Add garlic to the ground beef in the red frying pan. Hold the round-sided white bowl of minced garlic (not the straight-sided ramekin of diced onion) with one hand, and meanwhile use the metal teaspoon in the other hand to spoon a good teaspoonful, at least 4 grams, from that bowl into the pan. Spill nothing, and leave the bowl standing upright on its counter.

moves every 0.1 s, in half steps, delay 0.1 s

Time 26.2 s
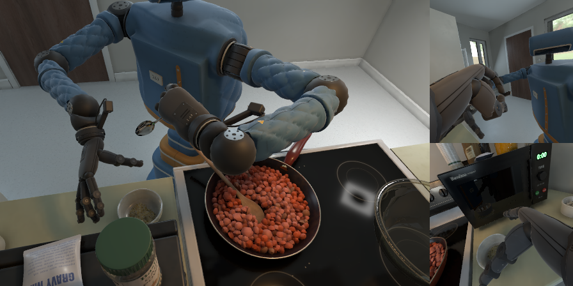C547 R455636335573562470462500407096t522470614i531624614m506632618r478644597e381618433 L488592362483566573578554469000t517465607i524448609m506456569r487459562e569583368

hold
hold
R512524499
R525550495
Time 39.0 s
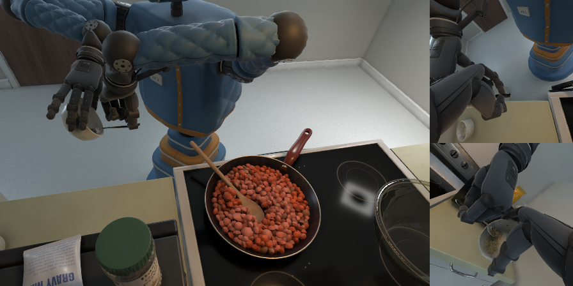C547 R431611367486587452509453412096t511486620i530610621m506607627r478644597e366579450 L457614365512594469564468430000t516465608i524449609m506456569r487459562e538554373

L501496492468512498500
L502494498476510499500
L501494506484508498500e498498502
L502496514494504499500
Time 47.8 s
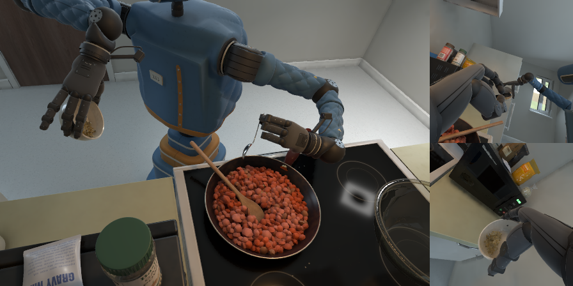C547 R431609366471595488489484402096t511486620i530610621m506607627r478644597e381569442 L537612377413510548542567562000t517465608i524449609m506456569r487459562e607631441

R500490498527520507500 L466458512500512504500e501500472
R500492496527518507500 L464460512502512504500
R500494498525518507500 L462462514502512504500
R500494498519516506500 L456464515502510504500
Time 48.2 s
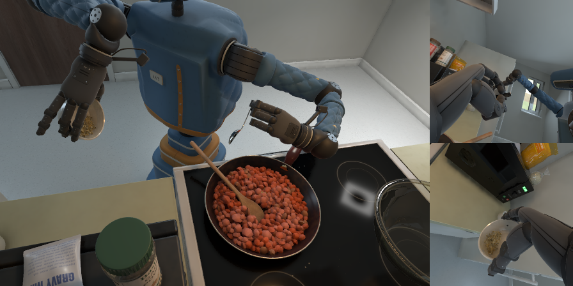C547 R431608366466593514475505403096t511486620i530610621m506607627r478644597e393566437 L530603380418508556546568558000t517465608i524449609m506456569r487459562e608630436

R500494500511508505500 L444472517502512504500e499494458
L429482518502514504500e496496445
R497494506494496499500 L417490518502514504500e494494435
R497494506490494497500 L413494522502512502500e488488428
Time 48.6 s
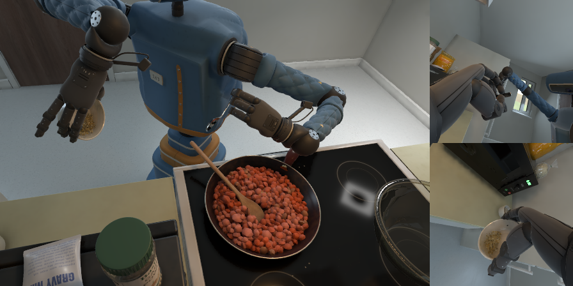C547 R432608366465591523470512405096t511486620i530610621m506607627r478644597e400567434 L517598383423504564549568554000t517465608i524449609m506456569r487459562e608628426

R499496506490494497500 L411494522502512502500e487476420
R501496506490492497500 L411494520500514504500e485450406
R499496506488492499500 L411496518502514504500e476426394
R497496506486492496500 L411496518502512502500e463414391
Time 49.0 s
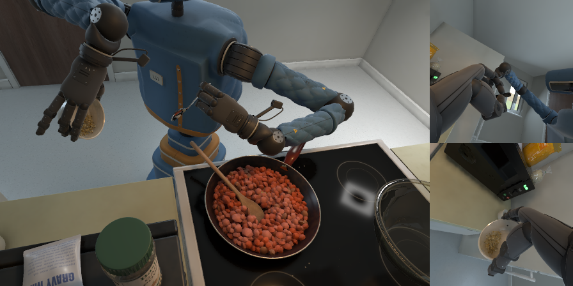C547 R432607366466593513475505403096t511486620i530610621m506607627r478644597e396566436 L497598387431502572553569549000t517465608i524449609m506456569r487459562e605622408

R497496508484490496500 L420498513502510502500
R499494508482488496500 L433498508502510502500
R499496508479484493500e483504504 L443498503502510502500e444460427
R499496510473482493500e481504508 L452498500502510502500e445476437
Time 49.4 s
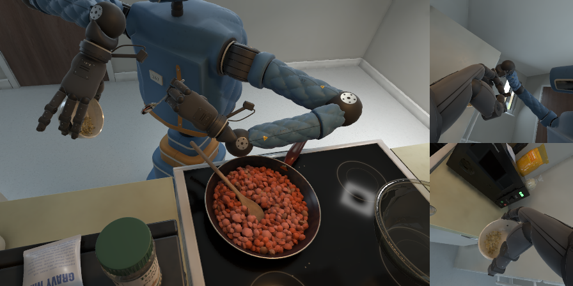C547 R431607366468595499484493402096t511486620i530610621m506607627r478644597e389566439 L481598389438500578556569545000t517465608i524449609m506456569r487459562e595606387

R497496512471480493500e444516528 L454498497502508502500e446486449
R497496512471478491500e442522527 L456496497502508502500e445488453
R497498510471480491500 L456498497502510502500
R497498510473480493500 L456500495502510502500
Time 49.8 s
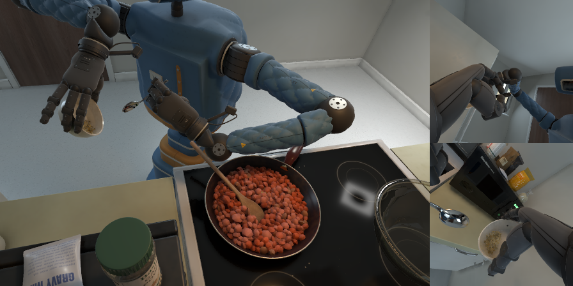C547 R431607367476593473498472404096t511486620i530610621m506607627r478644597e378569445 L471598388444497583558570542000t517465608i524449609m506456569r487459562e583601375

R497498510473480493500 L457498493502508502500
R497498510473482493500 L458498495502508502500
R499498508485490494500 L476498501t500496498
R500498504496496498500 L492498503
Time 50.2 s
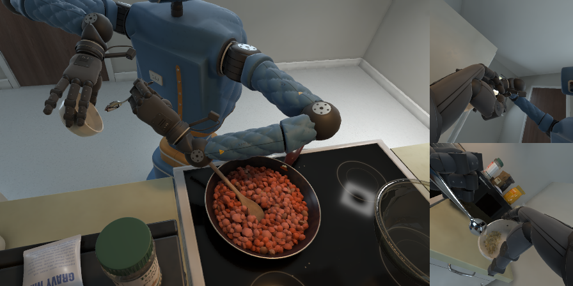C547 R431607367486587452508453412096t511486620i530610621m506607627r478644597e368575451 L462598386450495586560570539000t517465608i524449609m506456569r487459562e571600366

hold
hold
hold
hold
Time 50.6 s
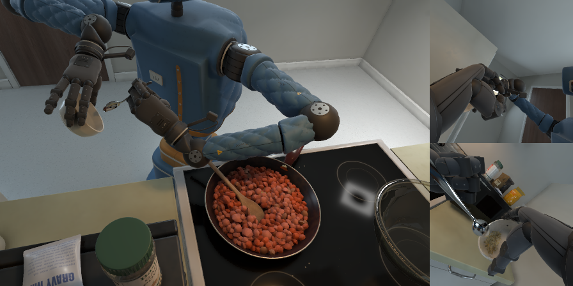C547 R431607367486587452509453412096t511486620i530610621m506607627r478644597e367576452 L462598386450495586560570539000t516465608i524449609m506456569r487459562e570600366

hold
R500498504
hold
hold
hold
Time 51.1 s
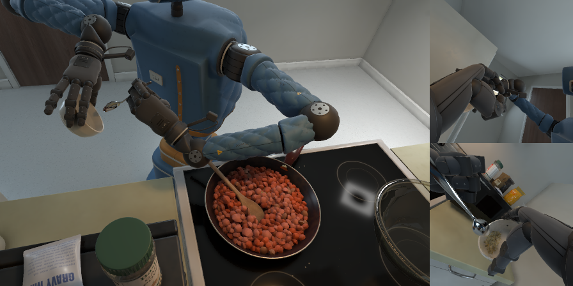C547 R431608367486587452509453412096t511486620i530610621m506607627r478644597e367576451 L462598386450495586560570539000t516465608i524449609m506456569r487459562e570600366

L478508497496502502500
L456518495494502503500
L450522494494502503500
L458522495494502503500
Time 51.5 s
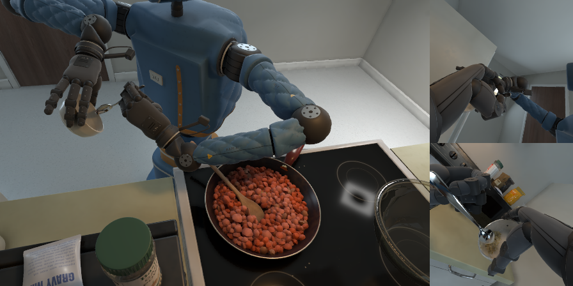C547 R431608367486587452509453412096t511486620i530610621m506607627r478644597e367576452 L456601385451497587559572536000t516465608i524449609m506456569r487459562e565600363

L470518500
L479514504496500500500
L486512500492502497500
L492510499487504494500
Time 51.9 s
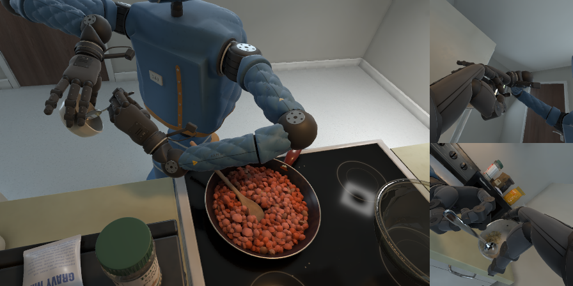C547 R431608367486587452509453412096t511486620i530610621m506607627r478644597e367576451 L450606384452500588559574533000t516465608i524449609m506456569r487459562e556602359

L498506498479508489500
L504504496473510487500e490460501
L507504495469512486500
L505502495467512486500
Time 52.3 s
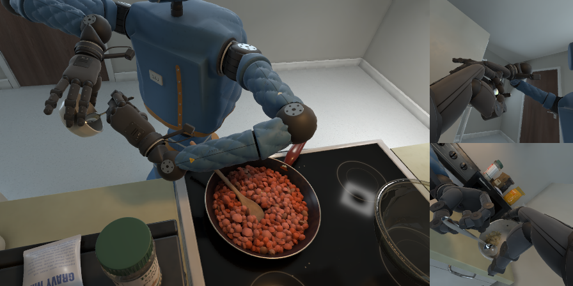C547 R431607367486587452509453412096t511486620i530610621m506607627r478644597e367576452 L450608383458518589566573516000t516465608i524449609m506456569r487459562e554596359

L505502493467512486500
L507500493469512486500
L507500495469512486500
L505500493467512486500
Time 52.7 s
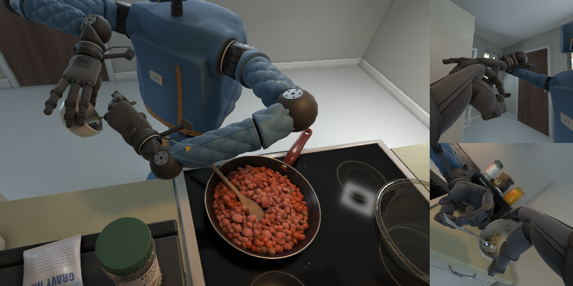C547 R431608367486587452509453412096t511486620i530610621m506607627r478644597e367576452 L452610381470543585574567493000t516465608i524449609m506456569r487459562e551588360

L505500493467512488500e480476502
L505498493467510488500
L505498495467510488500
L503498494467510488500
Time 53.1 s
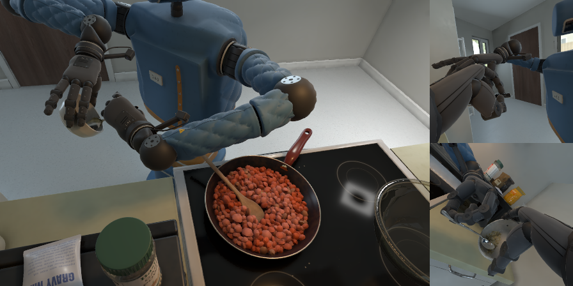C547 R431608367486587452509453412096t511486620i530610621m506607627r478644597e367576451 L453611378481565574579555471000t516465608i524449609m506456569r487459562e549581361

L503498494467510488500e481474506
L505498493467508490500
L505498495467508490500
L503496494465510490500
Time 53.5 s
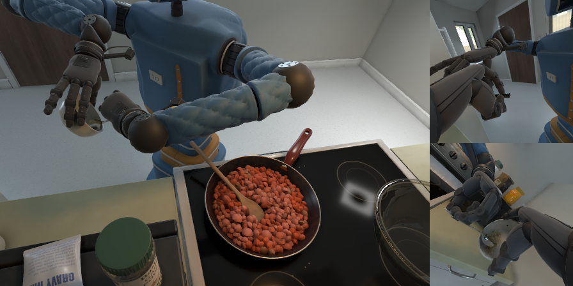C547 R431608367486587452509453412096t511486620i530610621m506607627r478644597e367576452 L455612375492582556580539454000t516465608i524449609m506456569r487459562e546574363

L503496492465510490500
L503496492467510492500
L503496492467510492500
L503496492467510492500e483482508
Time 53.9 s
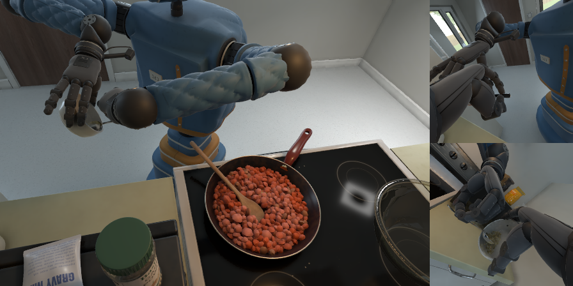C547 R431608367486587452509453412096t511486620i530610621m506607627r478644597e367576451 L455613372501593536578522442000t515464608i524449609m506456569r487459562e542566366

L503496494467510492500e485490504
L503496494467510492500
L501494492464512494500
L501494492464512494500
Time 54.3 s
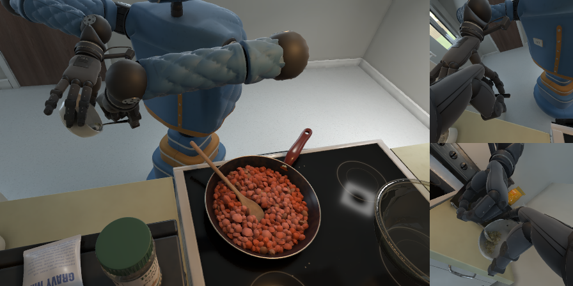C547 R431608367486587452509453412096t511486620i530610621m506607627r478644597e367576451 L456613369509599508573499432000t515464608i524449609m506456569r487459562e540561369

L501494492466510496500
L501496492466510496500e491484511
L503496492466512494500e491492505
L501494492466514496500
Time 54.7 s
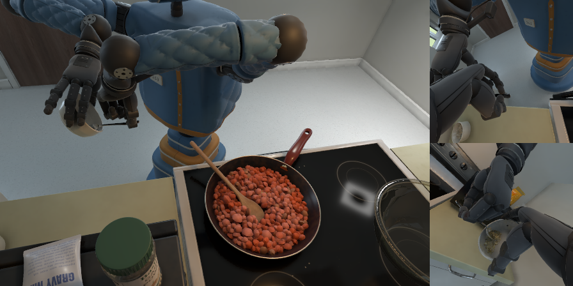C547 R431608367486587452509453412096t511486620i530610621m506607627r478644597e367576451 L456612365512597481567478429000t515464608i524449609m506456569r487459562e538556373

L499492492466514496500t503495498i500504498
L501492492466512496500e491488509
L501492492468512496500e496496504
L501492494472512497500e495494505
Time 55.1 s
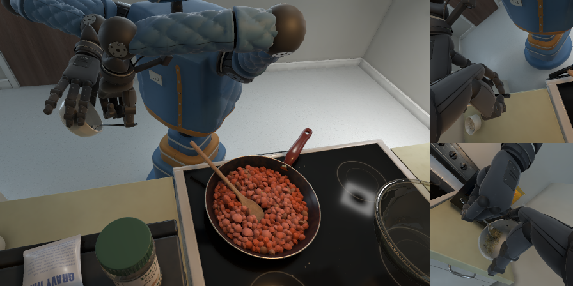C547 R431608367486587452509453412096t511486620i530610621m506607627r478644597e367576451 L457611362512589456559458431000t515464608i524449609m506456569r487459562e537552375

L500492504482508498500e495490507
L500494514492504501500
L502496520502500502500
L502496520512498503500
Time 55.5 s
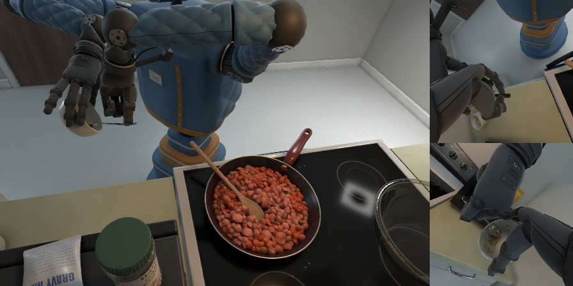C547 R431607367486587452509453412096t511486620i530610621m506607627r478644597e367576452 L456610363510583445555450433000t516464608i524449609m506456569r487459562e537550377

L500496516522496505500
L500496514529494507500
L500496514533494510500
L500496514535494510500
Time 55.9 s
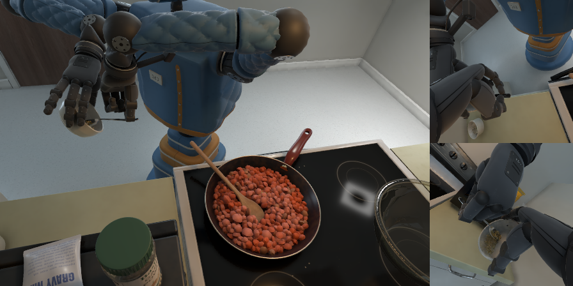C547 R431608367486587452509453412096t511486620i530610621m506607627r478644597e367576452 L456610366508592461559465428000t516464608i524449609m506456569r487459562e539553374

L500494514533494510500
L502494514531494510500
L512496516521494509500
L522498517509496509500
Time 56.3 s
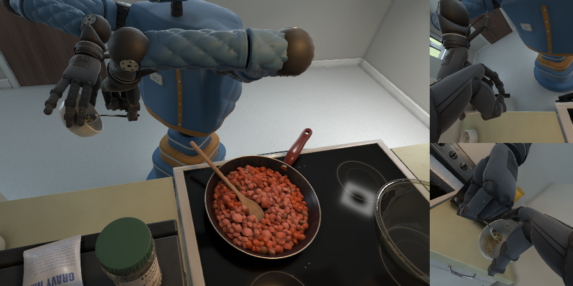C547 R431608367486587452509453412096t511486620i530610621m506607627r478644597e367576452 L456609370502599485564487425000t516464608i524449609m506456569r487459562e542560370

L530498520497498510500
L536500520489500509500
L540500519485500508500
L536500516485500508500
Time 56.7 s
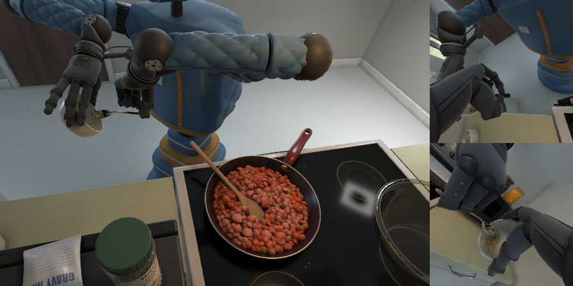C547 R431608367486587452509453412096t511486620i530610621m506607627r478644597e367576452 L463610373495598482566489426000t516464608i524449609m506456569r487459562e553562371

L523500513491500505500
hold
hold
hold
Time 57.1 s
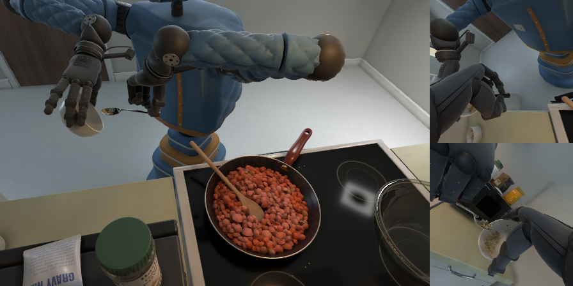C547 R431608367486587452509453412096t511486620i530610621m506607627r478644597e367576452 L467610375492597476567487427000t516464608i524449609m506456569r487459562e560564373

hold
hold
hold
hold
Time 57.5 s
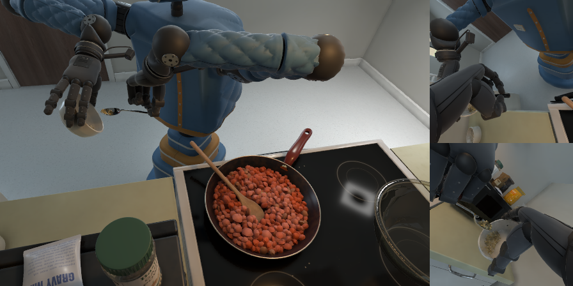C547 R431608367486587452509453412096t511486620i530610621m506607627r478644597e367576451 L467610375492597476567487427000t516464608i524449609m506456569r487459562e560564373

hold
hold
hold
L525490511500488504500
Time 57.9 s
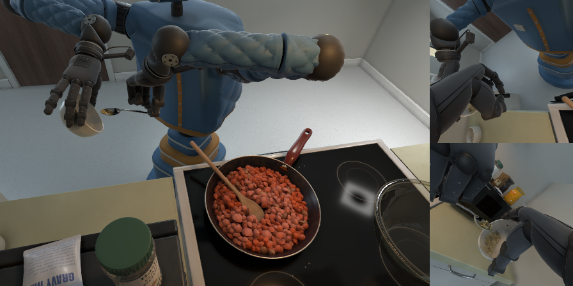C547 R431608367486587452509453412096t511486620i530610621m506607627r478644597e367576451 L467610375492597476567487427000t516464608i524449609m506456569r487459562e560564373

L550484518499474506500e562526517
R504494504498500502500 L562482521499470506500e571544514
L558484519499470506500e565546516
L556486517502470504500e558548517
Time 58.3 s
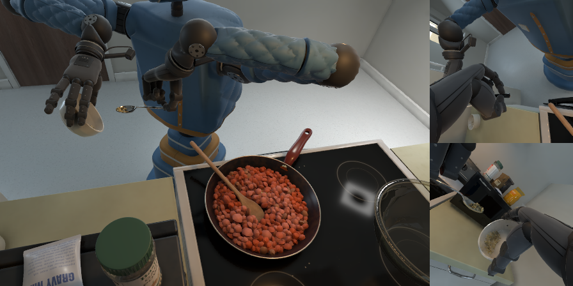C547 R431607367486586452509452413096t511486620i530610621m506607627r478644597e367576451 L478608378493596475579490440000t516464608i524449609m506456569r487459562e571569376

R498498502 L559488515502472504500e554554517
L565490512500472504500e556560521
L573494509500472502500e552564524
L578500503502474500500e549568528
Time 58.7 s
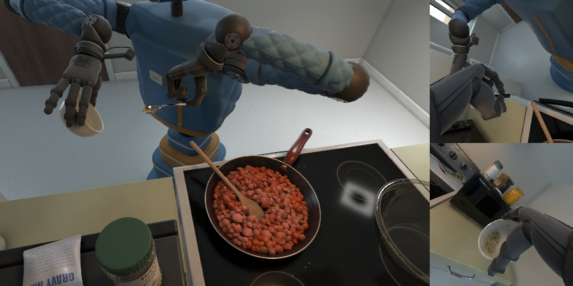C547 R431608367486586452509452413096t511486620i530610621m506607627r478644597e367576451 L492606380495596474591494459000t516464608i524449609m506456569r487459562e585581381

L583502498502476500500e546570534
L585504496502478498500
L585506496502478498500
L581506497502476498500
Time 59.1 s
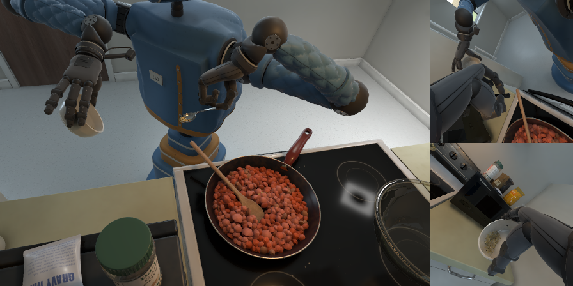C547 R431607367486586452509452413096t511486620i530610621m506607627r478644597e367576451 L510607379499597475597495477000t516464608i524449609m506456569r487459562e596598389

L577510497504476500500e529556546
L567516498508476503500
L557520499509474507500
L544526501511474509500
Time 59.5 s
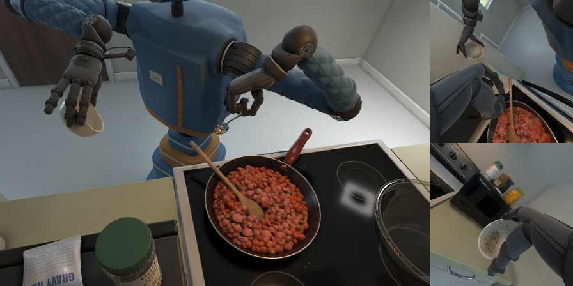C547 R431607367486586452509452413096t511486620i530610621m506607627r478644597e367576451 L527611378501598479600498495000t516464608i524449609m506456569r487459562e603612400

L534532502515474512500
L528534501516472514500e513542562
L526534501516472516500
L526534501514474516500
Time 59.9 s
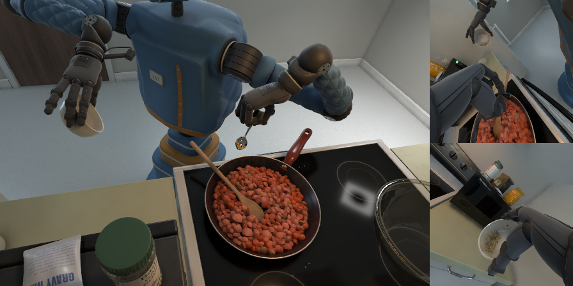C547 R431607367486586452509452413096t511486620i530610621m506607627r478644597e367576451 L534618377494599490598508517000t516464608i524449609m506456569r487459562e606624412

L526534499514474516500
L525532497516472516500
L525530495516474516500
L521524494516478520500
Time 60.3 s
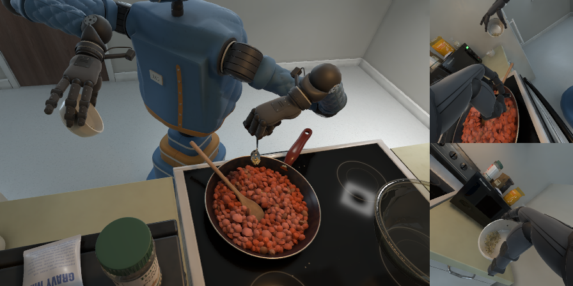C547 R431607367486586452509452413096t511486620i530610621m506607627r478644597e367576451 L540626377482598500591516538000t516464608i524449609m506456569r487459562e606632427

L519516496516482522500
L514508498515488524500e498506536
L510502499515494528500e502494536
L508496499515498530500e504488531
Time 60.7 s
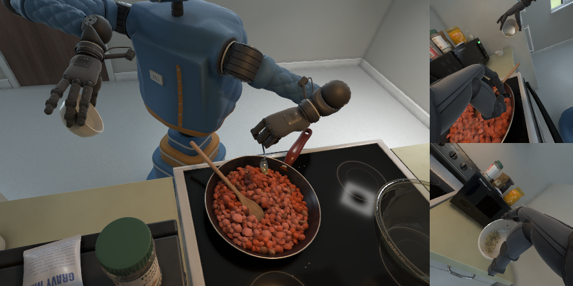C547 R431608367486586452509452413096t511486620i530610621m506607627r478644597e367576451 L543630376465593509582526551000t516465608i524449609m506456569r487459562e605637437

L508494499514498532500t501495498e503490527
L508494499514500532500e502494520
L508494499514500534500e502490518
L508494499514500534500e502490516
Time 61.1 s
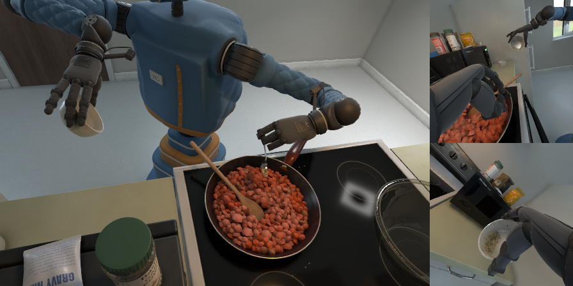C547 R431607367486586452509452413096t511486620i530610621m506607627r478644597e367576451 L544629375443580519574539555000t516464608i524449609m506456569r487459562e606635443

L508494501514500532500e501494510
L508494499514500532500e501494506
L508494499516500534500e501494506
L508494499516500534500e502494504
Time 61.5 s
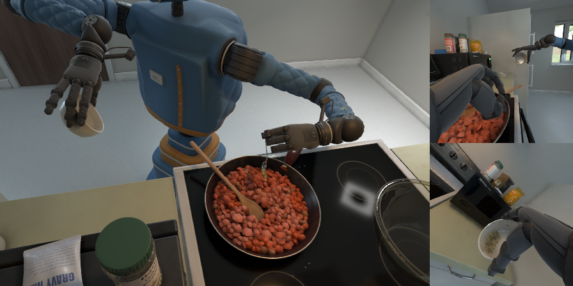C547 R431608367486586452509452413096t511486620i530610621m506607627r478644597e367576451 L545628374425560527562550560000t516464608i524449609m506456569r487459562e606633446

L510494499514500532500e502494502
L510494499514500532500e502494500
L508496499514500534500e502494498
L508498497514500534500e502494496
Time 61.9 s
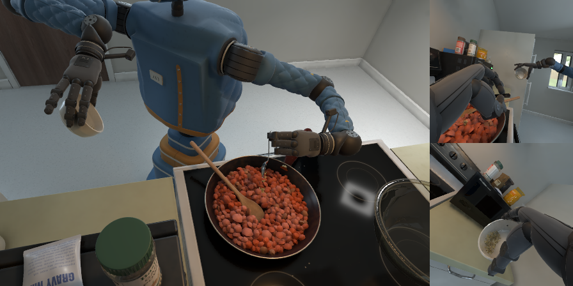C547 R431607367486586452509452413096t511486620i530610621m506607627r478644597e367576451 L547626374413536533548557567000t516464608i524449609m506456569r487459562e606632448

L510498497513500530500e503494492
L506496501508500517500
hold
hold
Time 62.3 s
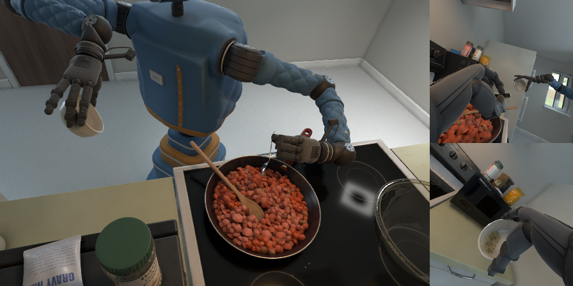C547 R431608367486586452509452413096t511486620i530610621m506607627r478644597e367576451 L549625373408517535538559571000t516464608i524449609m506456569r487459562e607631447

L500498504
hold
hold
hold
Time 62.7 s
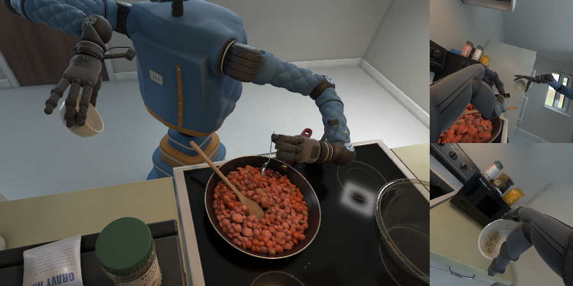C547 R431607367486586452509452413096t511486620i530610621m506607627r478644597e367576451 L549625373408517535538559571000t516464608i524449609m506456569r487459562e607631447

hold
hold
hold
hold
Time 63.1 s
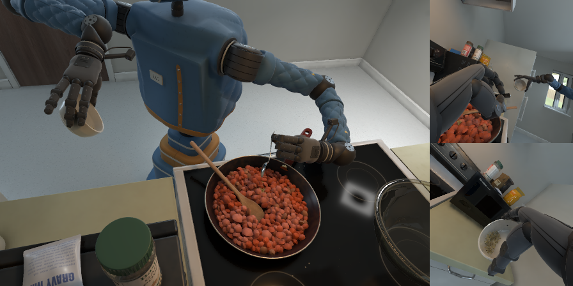C547 R431607367486586452509452413096t511486620i530610621m506607627r478644597e367576451 L549625373408517535538559571000t516464608i524449609m506456569r487459562e607631447

R500496500512508503500 L487480509500504502500e507482493
R500496498523518507500 L472464513500510504500e512470487
R504494496527520509500 L468460512502512502500e510474483
R504494498527520509500 L470460513502510502500
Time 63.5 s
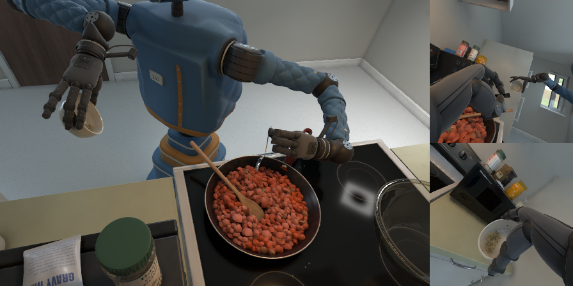C547 R431608367479591463503463407096t511486620i530610621m506607627r478644597e371573449 L545621374410516540541559570000t516464608i524449609m506456569r487459562e608628446

R500494498527520509500 L468462514500510502500
R500494498525518509500 L468460514500510504500
R502496498525518509500 L470460513502510504500
R502498498527520509500 L470460513500510502500
